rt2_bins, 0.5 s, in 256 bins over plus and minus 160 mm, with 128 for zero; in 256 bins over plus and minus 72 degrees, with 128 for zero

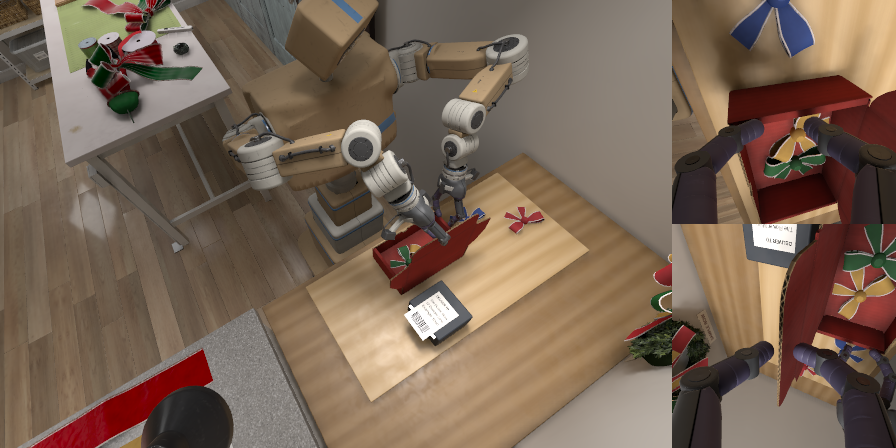R 530 -17 1147, 37 37 -85, -92 0 -40, 16, tips 0 -17 146, 0 16 146. L 434 122 976, 24 -20 -95, 97 0 25, 33, tips 0 25 146, 0 -25 146. Base. Camera 761 -332 1827, -49 18 -85, 51 85 -12

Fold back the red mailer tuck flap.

0 128 126 127 128 125 128 255 128 136 128 128 120 128 128 128 126 128 128 128 188 128 128 128 128 128 128 128 128 128
